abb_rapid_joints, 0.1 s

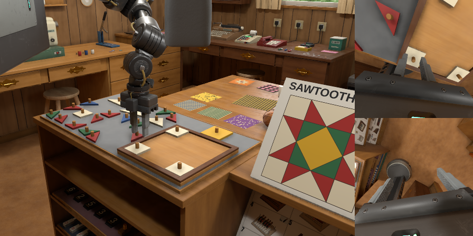R joints -17 138 23 112 -67 40 138, 426 -435 1302, 0 0 -100, 0 -100 0, 110. L joints 71 53 -111 126 -66 -30 35, 326 323 884, 0 0 -100, 83 -56 0, 32. Torso joints 865. Base. Camera 417 -657 1318, 2 93 -37, 100 -3 0
T_ROB_R: MoveAbsJ [-17.4,137.9,22.7,112.0,-67.4,40.3,137.7], vmax, fine, tool0;
T_ROB_R: g_MoveTo 110.0;
T_ROB_L: MoveAbsJ [70.9,52.5,-110.8,125.9,-66.1,-29.8,34.8], vmax, fine, tool0;
T_ROB_L: g_MoveTo 31.5;
Set_torso [865.0];
Set_base [0.0,0.0,0.0];

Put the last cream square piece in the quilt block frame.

T_ROB_R: MoveAbsJ [-17.4,137.9,22.6,112.0,-67.4,40.2,137.7], vmax, fine, tool0;
T_ROB_L: MoveAbsJ [68.2,63.0,-111.2,129.1,-62.2,-32.3,25.5], vmax, fine, tool0;
